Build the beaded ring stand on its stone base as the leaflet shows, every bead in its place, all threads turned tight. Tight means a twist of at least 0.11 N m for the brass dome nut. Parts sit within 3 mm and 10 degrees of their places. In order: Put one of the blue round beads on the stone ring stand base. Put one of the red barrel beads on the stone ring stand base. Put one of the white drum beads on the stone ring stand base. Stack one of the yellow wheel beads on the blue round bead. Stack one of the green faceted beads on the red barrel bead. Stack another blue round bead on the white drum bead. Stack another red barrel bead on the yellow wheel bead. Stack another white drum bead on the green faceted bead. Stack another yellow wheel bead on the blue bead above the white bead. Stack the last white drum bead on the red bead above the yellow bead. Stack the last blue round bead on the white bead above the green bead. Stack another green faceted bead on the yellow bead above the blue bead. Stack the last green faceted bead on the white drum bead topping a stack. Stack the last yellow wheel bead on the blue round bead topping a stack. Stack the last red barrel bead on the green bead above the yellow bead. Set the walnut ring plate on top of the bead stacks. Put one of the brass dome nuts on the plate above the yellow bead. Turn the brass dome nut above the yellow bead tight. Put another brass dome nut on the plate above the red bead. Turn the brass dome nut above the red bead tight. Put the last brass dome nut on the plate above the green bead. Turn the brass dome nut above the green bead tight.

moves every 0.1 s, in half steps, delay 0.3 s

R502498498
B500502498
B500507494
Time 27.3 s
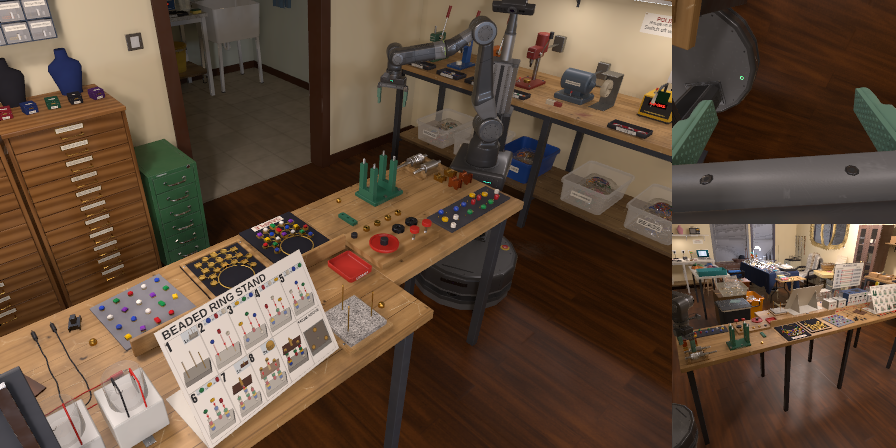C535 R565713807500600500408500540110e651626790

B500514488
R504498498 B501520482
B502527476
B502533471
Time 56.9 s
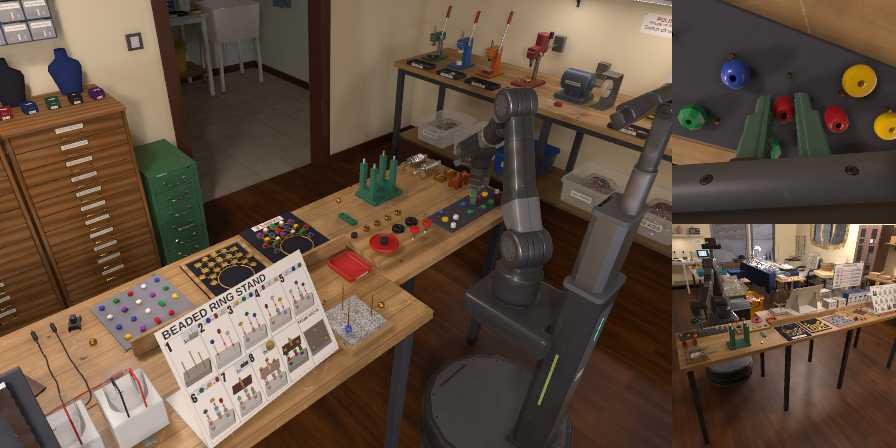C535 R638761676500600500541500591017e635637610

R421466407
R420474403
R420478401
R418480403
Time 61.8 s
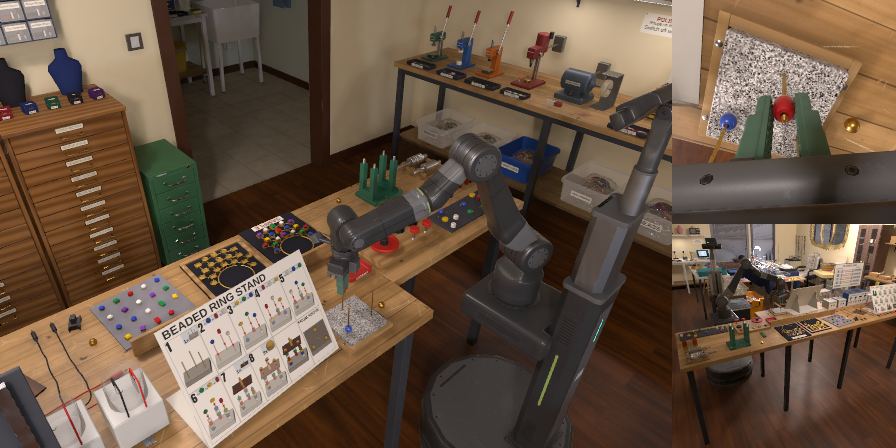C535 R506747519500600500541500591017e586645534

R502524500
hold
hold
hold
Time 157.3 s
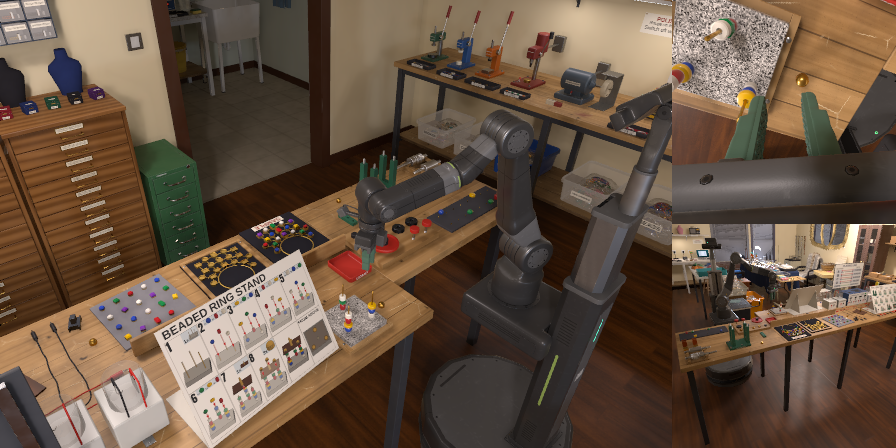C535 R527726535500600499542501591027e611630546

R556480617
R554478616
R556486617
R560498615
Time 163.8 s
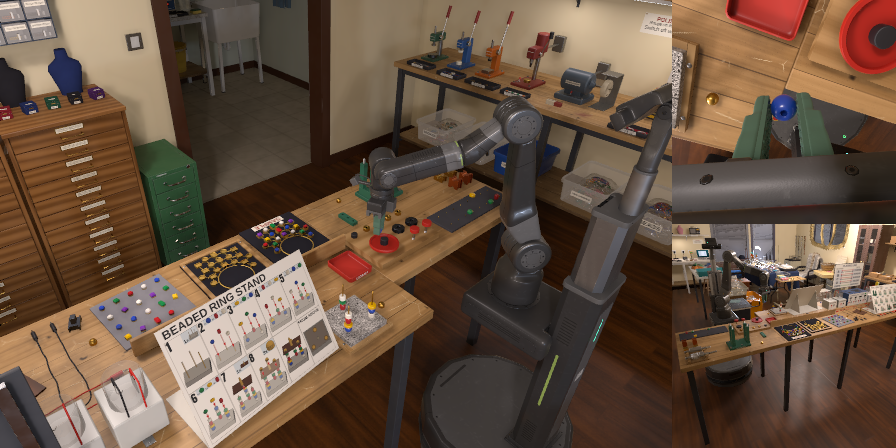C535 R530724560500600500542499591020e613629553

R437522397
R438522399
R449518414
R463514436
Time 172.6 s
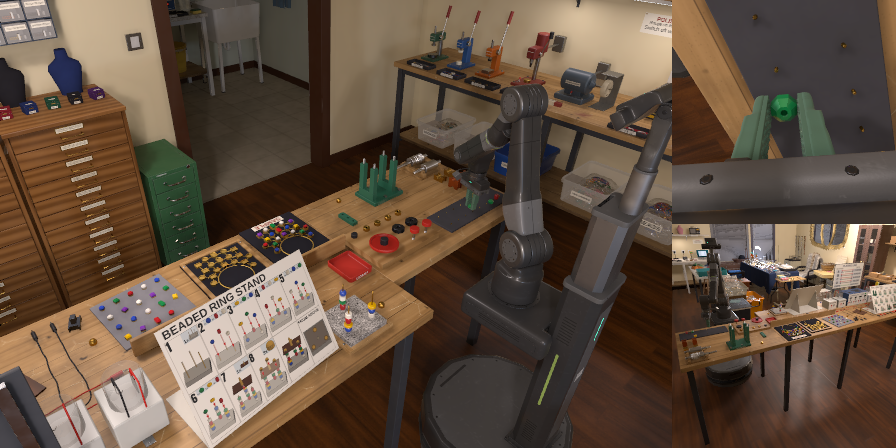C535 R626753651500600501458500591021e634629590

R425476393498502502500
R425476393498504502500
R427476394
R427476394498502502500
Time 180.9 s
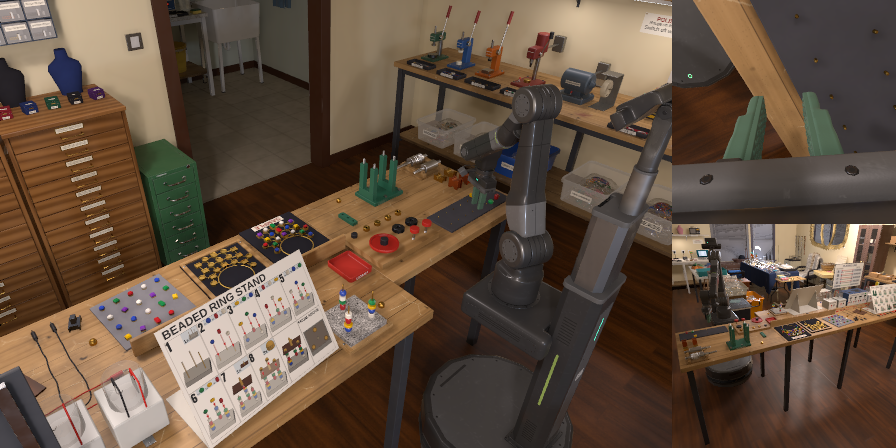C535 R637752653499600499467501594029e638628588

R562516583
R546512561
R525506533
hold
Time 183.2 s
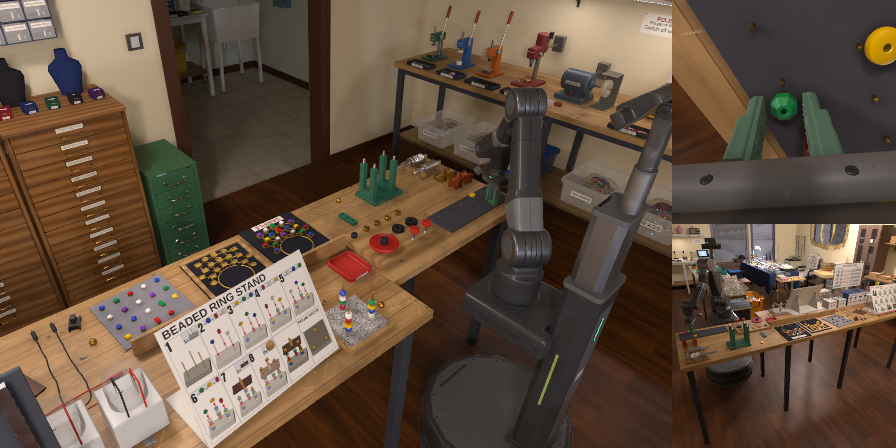C535 R656765677500600500466500594029e643639614

hold
R498482498
R496452496500500500494
R481438474
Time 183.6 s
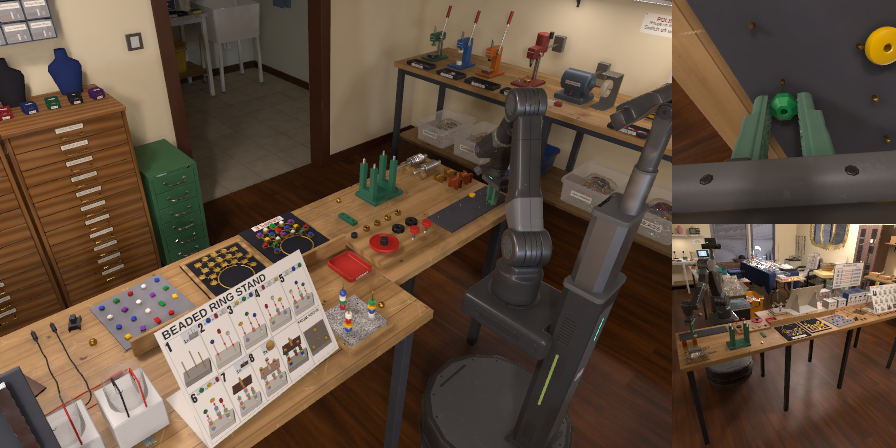C535 R656765677500600500466500594021e643639614

R452448439
R429462412
R422474403
R422482401
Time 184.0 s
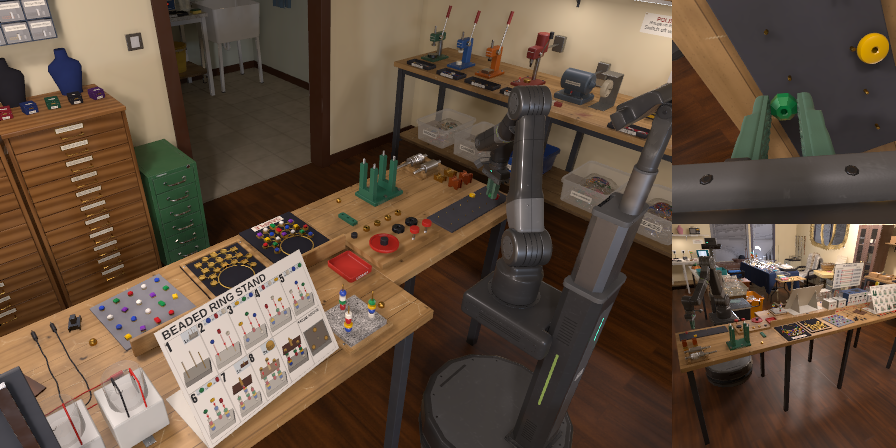C535 R651754671500600500466500594021e642633602

R422484401498502502500
R420482399
R420482399
R420482401
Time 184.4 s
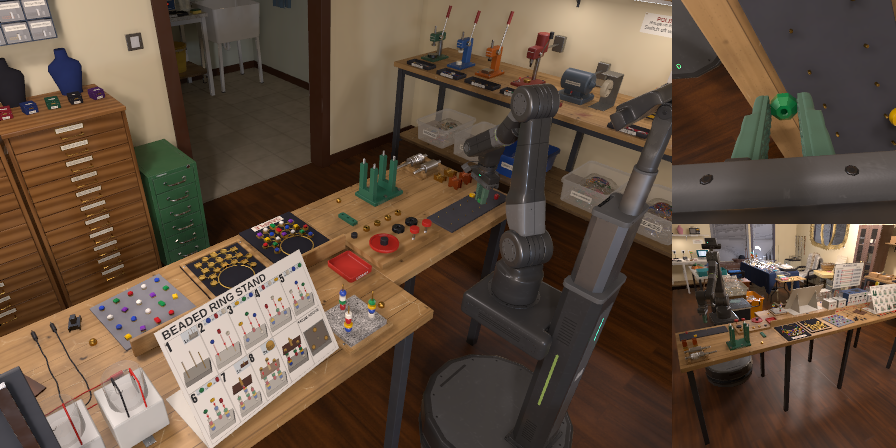C535 R633749649500600501467500594021e638626582

R420482401
R420482401
R420482401
R420484401
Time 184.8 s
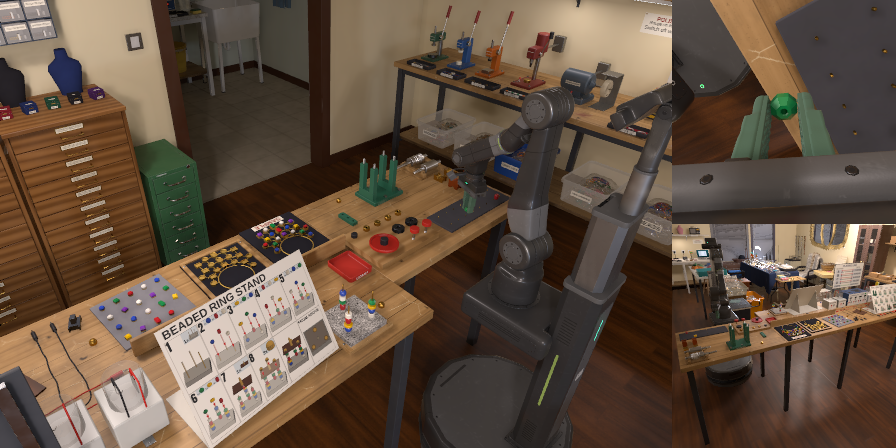C535 R616745627500600501467499594021e642624564

R420484401
R420482403
R420482403
R418484401
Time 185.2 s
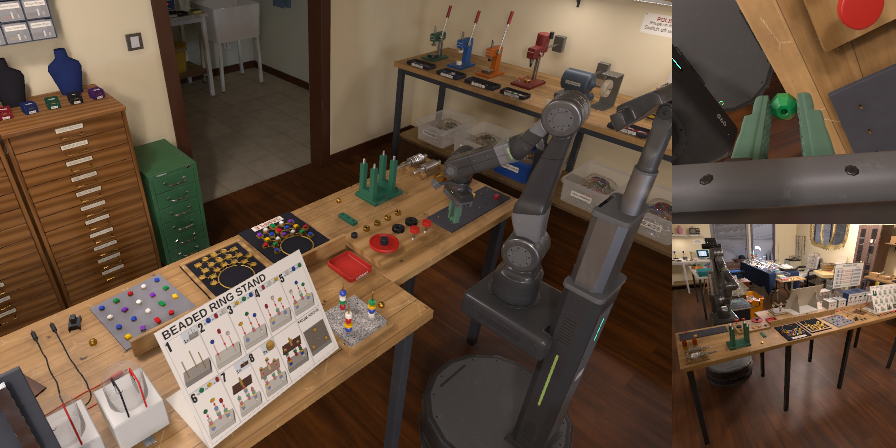C535 R598741605500600501467499594021e650623556

R418482401
R418482403
R418484403
R420484401498502500500
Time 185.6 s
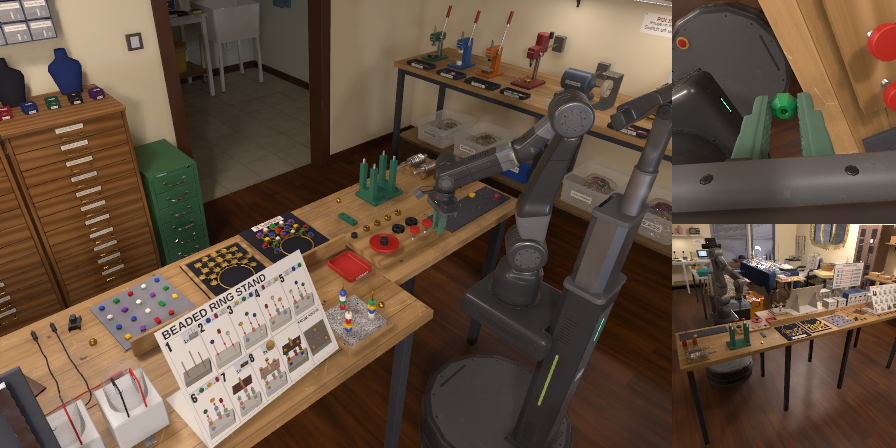C535 R578737581500600501467499594021e650623558

R420482401
R418482401
R418482401
R418482403
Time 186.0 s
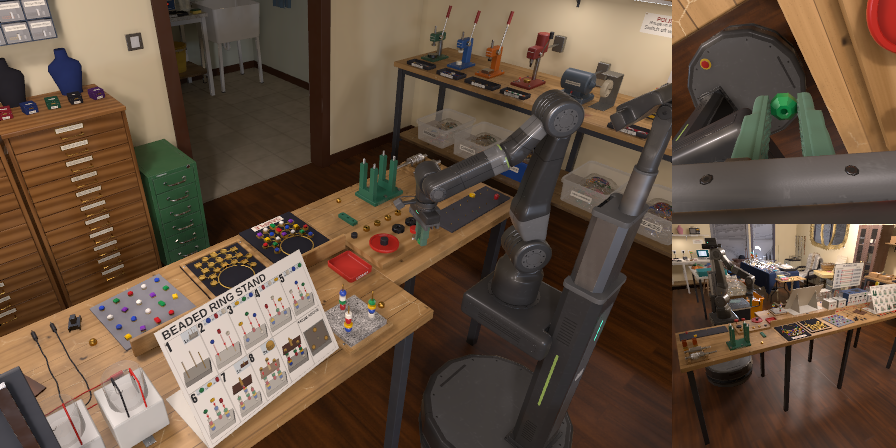C535 R563734562500600501468499595021e640624557

R418484403
R420484401
R420486401
R418490403
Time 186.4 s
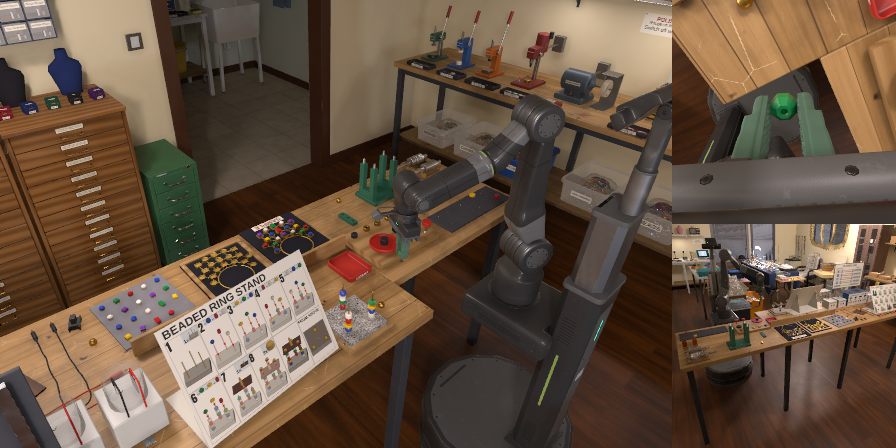C535 R545730540500600501468499595021e625626550

R416498405
R416506405
R417514407
R425518416
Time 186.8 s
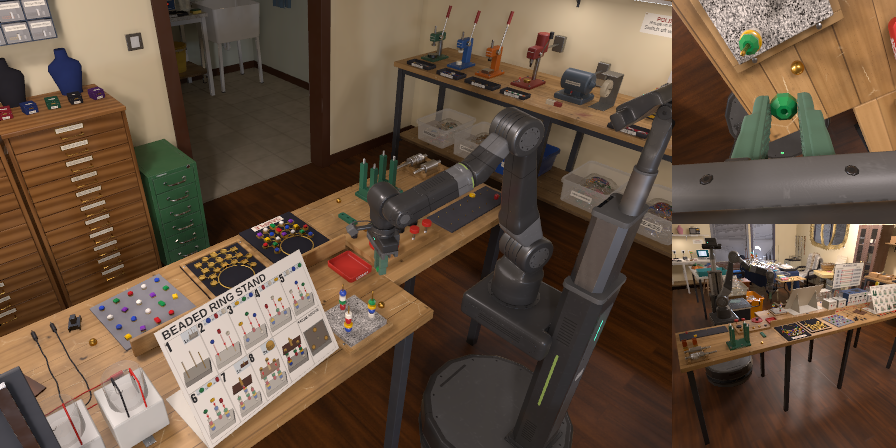C535 R525728515501600501468500595021e609632540

R439516433
R460510458
R484504484
hold
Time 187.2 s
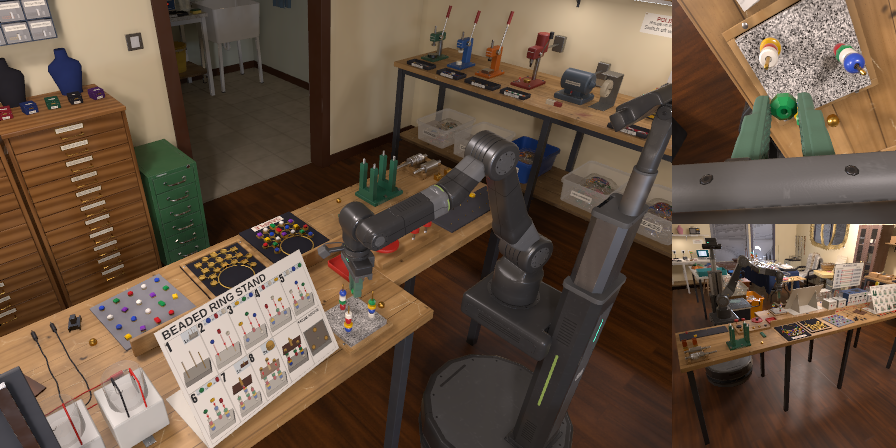C535 R511731499501600501468500595021e594642528

hold
hold
hold
hold
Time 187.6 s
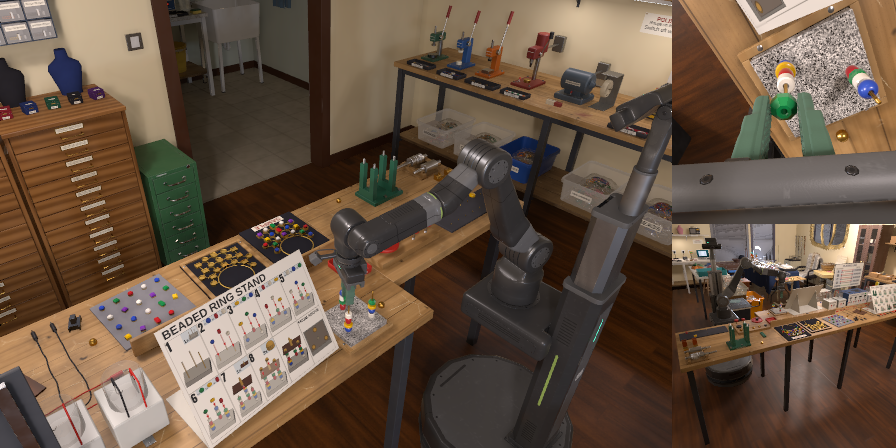C535 R508731497500600500468500595021e592644526

hold
R504498504
hold
R502498502
hold
R502502500
R506512503
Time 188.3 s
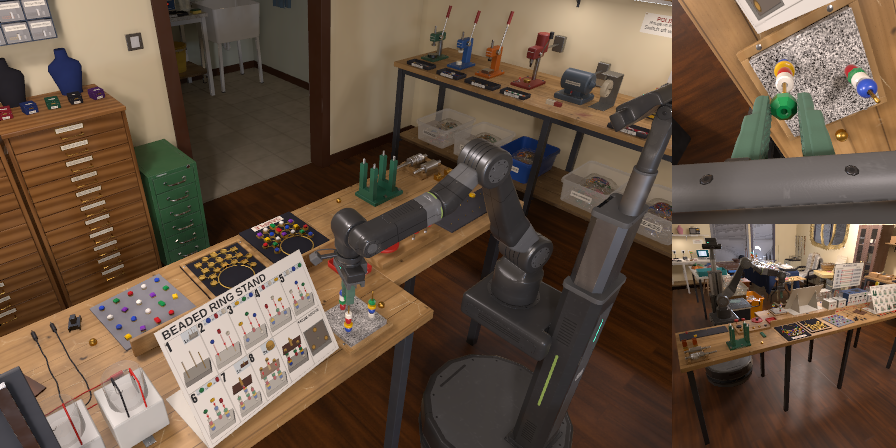C535 R509731498500600500468500595021e592644527

R508522503
R506520503
R504516502
R502518502
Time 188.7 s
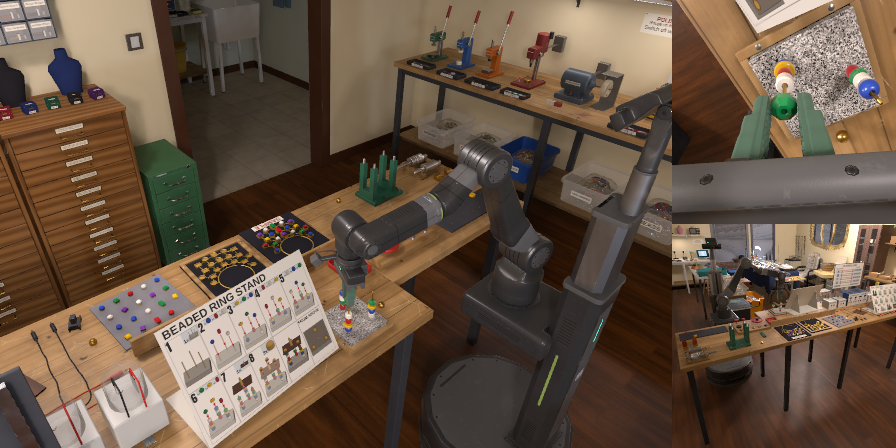C535 R509734498500600500468500595021e592644526

R502524502
R502528502
R502526500
R502516500
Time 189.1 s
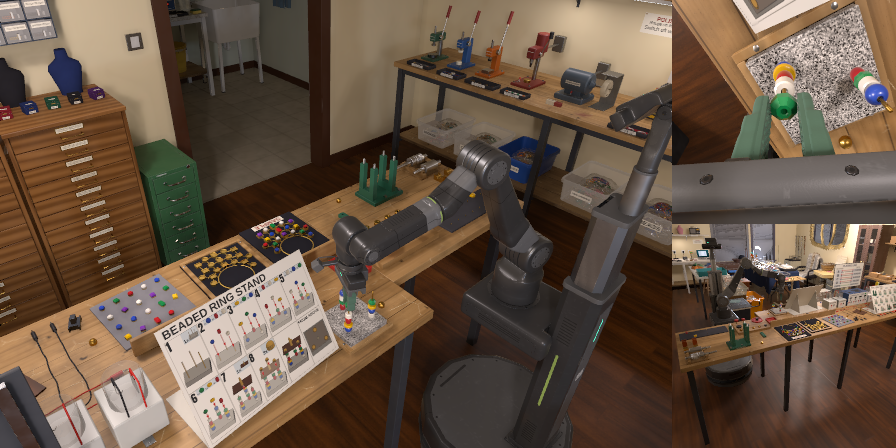C535 R510740498500600500468500595021e591645526

hold
hold
hold
R500498502500502500510
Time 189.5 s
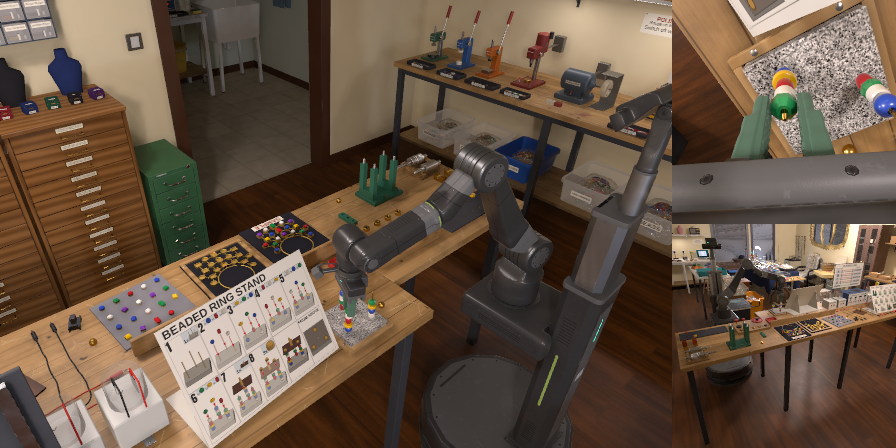C535 R510743498500600500468500595021e590646525

R500498502500502500508
hold
hold
R504482502
R506452505
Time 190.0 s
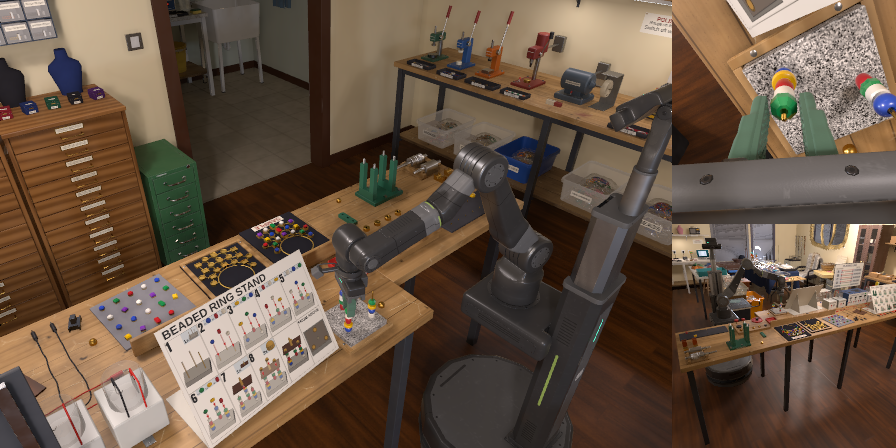C535 R510743498500600500469500595031e590646525

R521438526500502500504
R546444563500510500500
R565456589500516500500
R572466596500516500500
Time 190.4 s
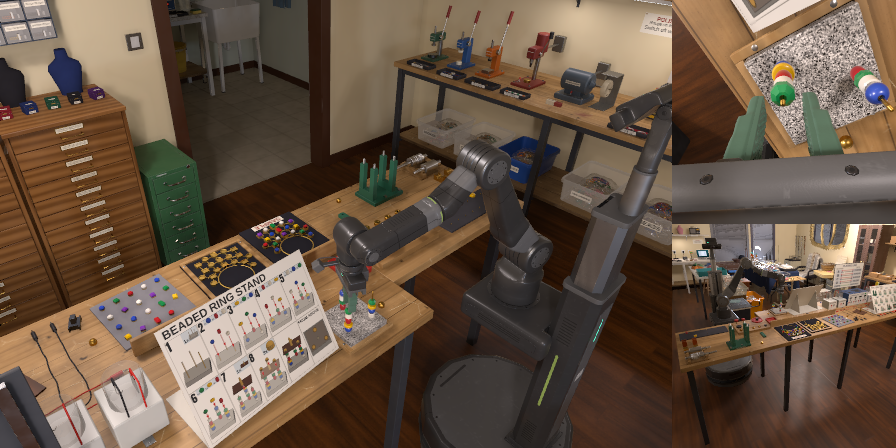C535 R512735500500600500469500595029e594642528

R574476600500514500500
R574484602500514500500
R573492604500516500500
R573502604502518498500
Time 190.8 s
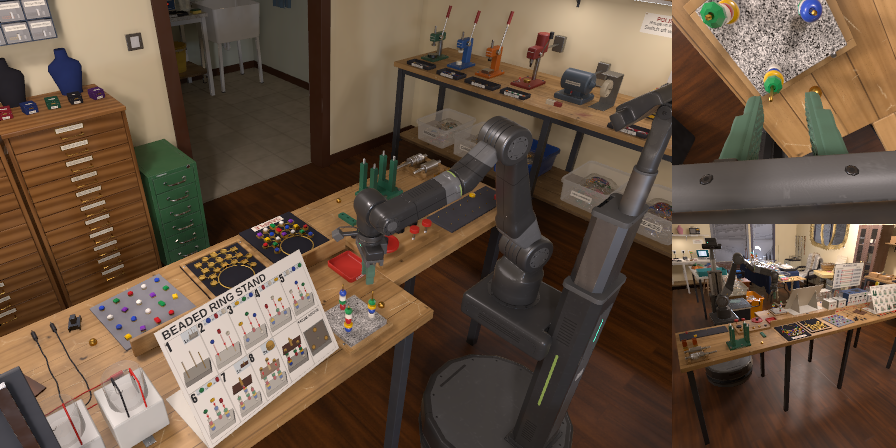C535 R527727521500600500481500598033e610631541

R571508604502520498500
R569510604500520500500
R571510606500518500500
R571510606502516498500
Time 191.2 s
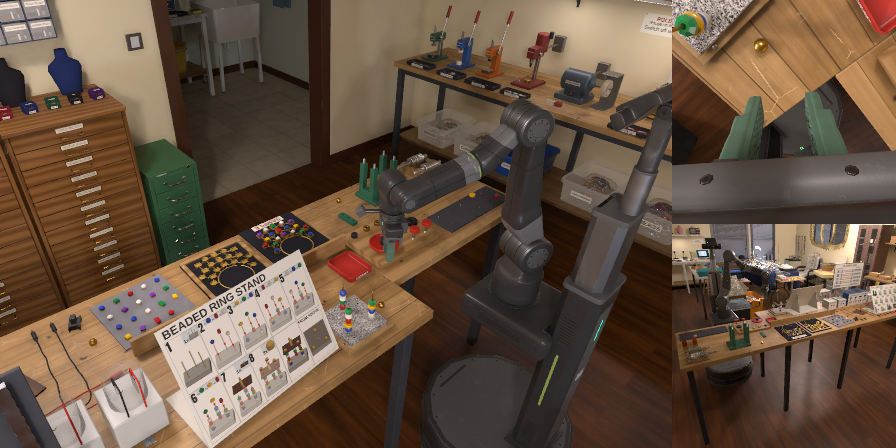C535 R542727544500600500494500600033e625626551

R571510606502516498500
R571510606502518500500
R571512606502518500500
R571512606502516498500
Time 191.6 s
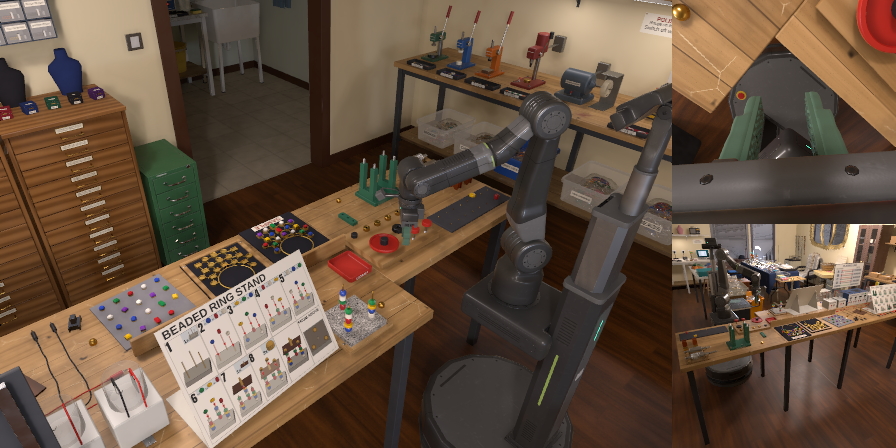C535 R558729567500600499508501600033e637624557

R569510606502516498500
R569510606502518500500
R569512606502518500500
R571512606502516498500
